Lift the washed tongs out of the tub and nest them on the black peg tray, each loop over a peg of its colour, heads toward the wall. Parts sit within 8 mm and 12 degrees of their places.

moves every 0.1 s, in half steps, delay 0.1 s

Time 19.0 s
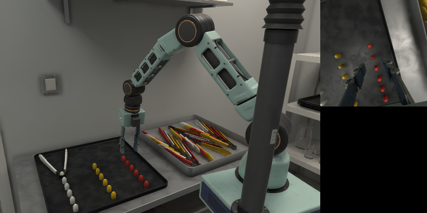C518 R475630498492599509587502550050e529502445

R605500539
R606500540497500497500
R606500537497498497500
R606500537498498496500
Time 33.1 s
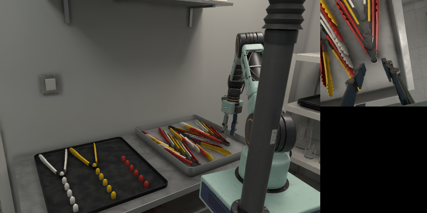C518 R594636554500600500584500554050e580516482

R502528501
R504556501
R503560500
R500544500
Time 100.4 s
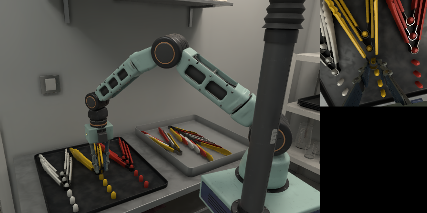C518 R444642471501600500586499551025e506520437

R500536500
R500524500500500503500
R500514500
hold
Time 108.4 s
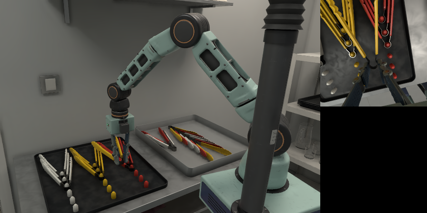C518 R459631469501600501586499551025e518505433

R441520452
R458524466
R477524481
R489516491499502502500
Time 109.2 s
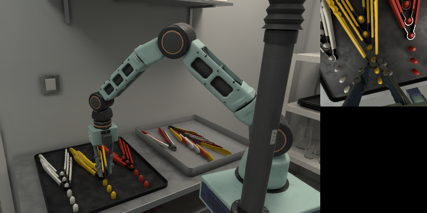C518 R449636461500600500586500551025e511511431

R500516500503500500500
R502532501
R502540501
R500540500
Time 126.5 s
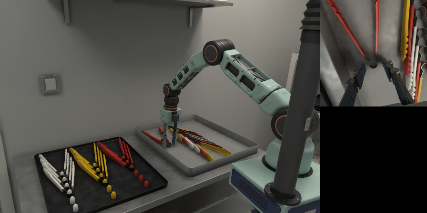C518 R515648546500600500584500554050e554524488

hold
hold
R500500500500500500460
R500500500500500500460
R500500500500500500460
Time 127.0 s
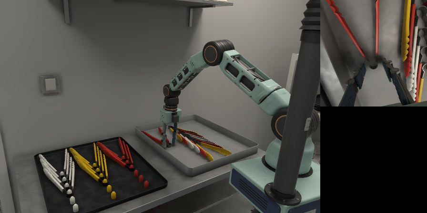C518 R515648546500600500584500554039e554524488

R500500500500500500460
R500500500500500500468
hold
hold
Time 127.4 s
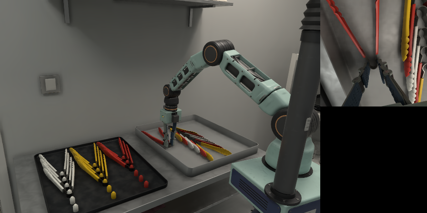C518 R515648546500600500584500554025e554524488

hold
hold
hold
R500480500
R500460500
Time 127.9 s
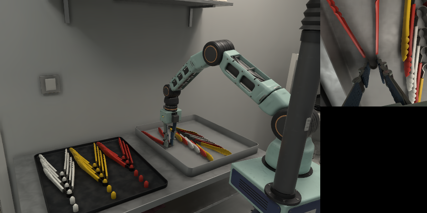C518 R515647546500600500584500554025e554523487

R500444497
R496440489
R479440465
R465446438
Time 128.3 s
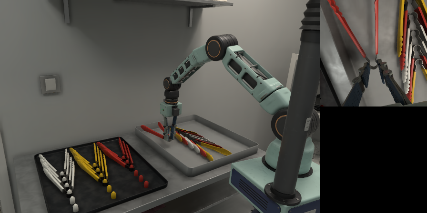C518 R515635545500600500584500554025e556516482

R455466419501502498500
R450484413
R448498411
R450500410
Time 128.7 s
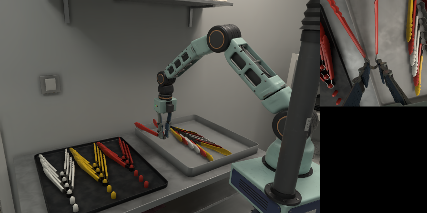C518 R505629527500600501585499553025e552509471

R451500408498502499500
R449500407
R448500411500502500500
R448500409
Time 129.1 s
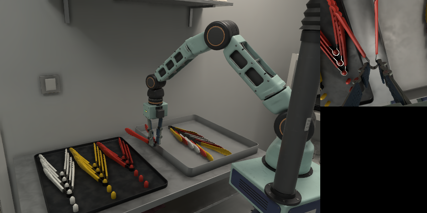C518 R494629508501600501585499552025e548507461

R450502410
R451508411499502502500
R456516421
R465520435
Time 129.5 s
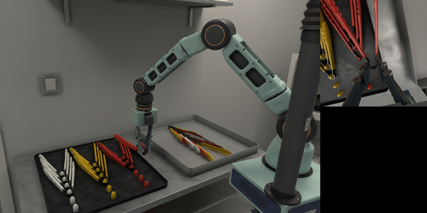C518 R483630488501600501586499551025e543507452

R473524454
R483524473
R493516489
hold
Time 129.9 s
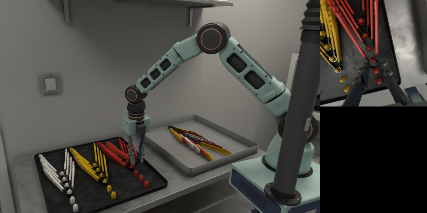C518 R478635479501600501586499551025e540510450

hold
hold
R501516498
R503534500
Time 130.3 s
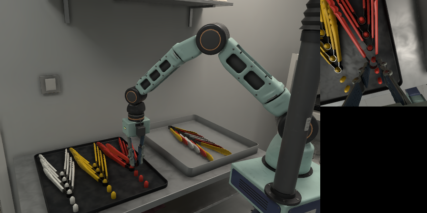C518 R478636479500600501586500551025e539510450

R503546500
R501544498502500501500
R501534498
R500526500
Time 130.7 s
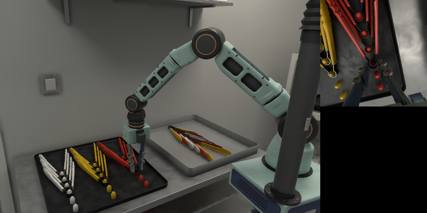C518 R479645479500600501586499551025e536515451

R500514500
hold
R500500500
hold
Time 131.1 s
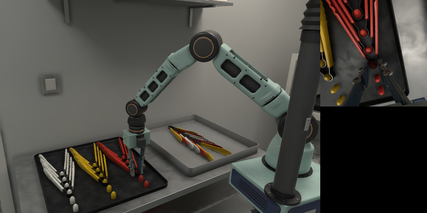C518 R479647479500600501586500551025e535516451

hold
hold
R500500500500500500525
hold
hold
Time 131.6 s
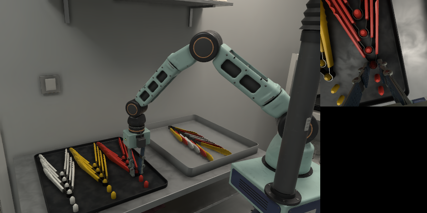C518 R479647479500600501586499551034e535516451

hold
hold
hold
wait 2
R500480500
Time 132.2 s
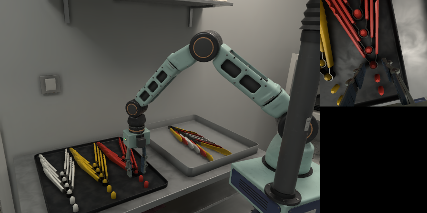C518 R479647479500600501586499551050e535516451

R502460501500502500500
R504438511498508499500
R510428526498518499500
R517436552497536497500
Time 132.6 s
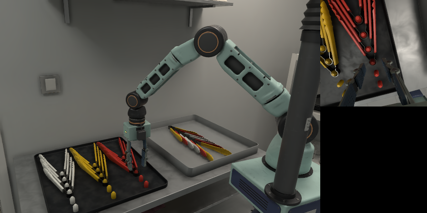C518 R479636482500600501589500545050e540510450

R526456573494550498500
R528480582494556498500
R527492581493556499500
R527498581493558499500
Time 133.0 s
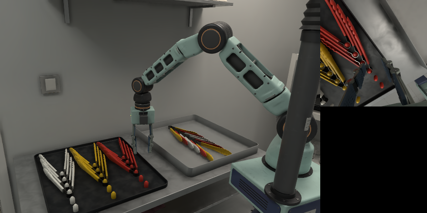C518 R485629498501600496600499506050e543510457

R527500581494556501500
R527502581496556502500e499520533
R526500583496556502500
R527500581496556502500
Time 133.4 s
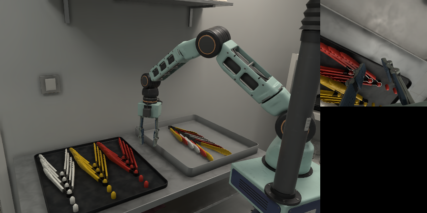C518 R491629516498600492593499464050e543514465

R527500584495556503500
R528500580495556503500
R528500582496556505500
R525500580498556506500
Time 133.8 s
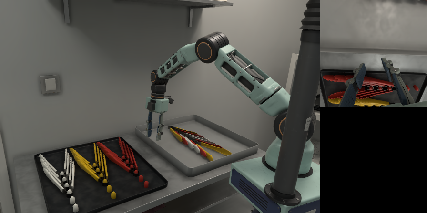C518 R497629534491599490570499428050e545520475

R527500581498556506500
R527500581498556506500
R527500584498556506500
R526500583499556504500
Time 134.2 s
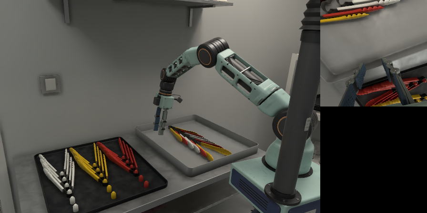C518 R502629552484598493534499406050e548525483

R526500583501556506500
R525500580501556506500
R528500582502558507500
R528502582502556507500
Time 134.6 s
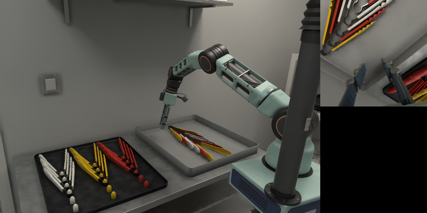C518 R508629570479598501491499400050e551532491

R527500581502556507500
R527500584503558505500
R527500584503556505500
R524502581505556507500
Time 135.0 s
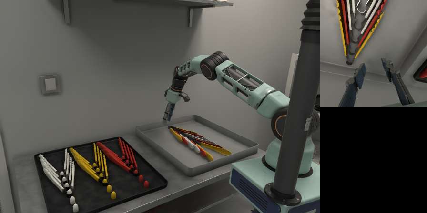C518 R514629588478597512451499413050e554540498

R528504582506556505500
R523508573505550504500
R521512563505544504500
R515518548503534503500
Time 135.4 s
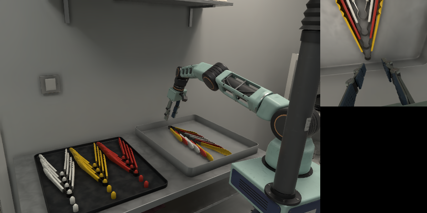C518 R519631604482596523422500438050e559553505

R511518534504522501500
R505512517502510501500
R501502506502504501500
hold
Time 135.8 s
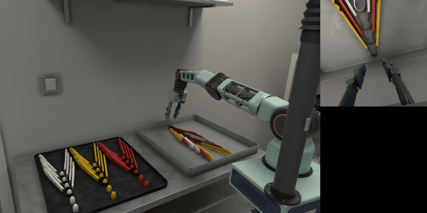C518 R521634608484595526416500447050e563561508

hold
hold
hold
R494536498
R491570495
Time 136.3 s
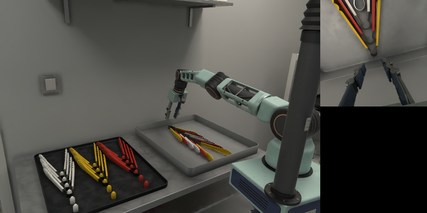C518 R520634608483595526416500446050e562562508

R493572496
R496546499
R500522500
hold
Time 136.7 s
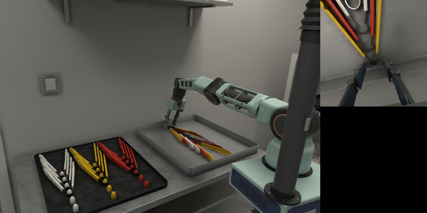C518 R519647607484595526416500446050e562568508

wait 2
R500500500500500500460
R500500500500500500460
R500500500500500500460
hold
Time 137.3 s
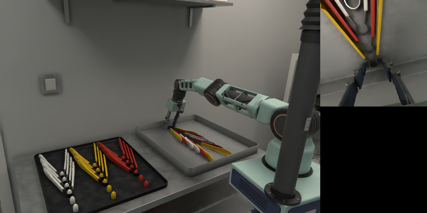C518 R519647607483595526416500446050e562568508

hold
R500500500500500500460
R500500500500500500461
hold
